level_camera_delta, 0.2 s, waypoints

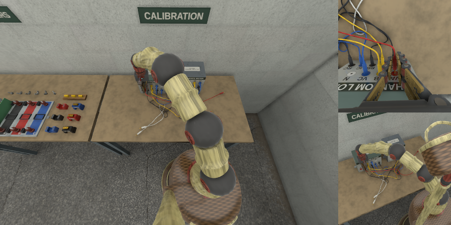R -185 808 632, 0 100 0, -100 0 -3, 10. Base. Camera 925, 0 88 47, 100 0 0

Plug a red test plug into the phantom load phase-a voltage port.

R500498506501500500490 B500500500
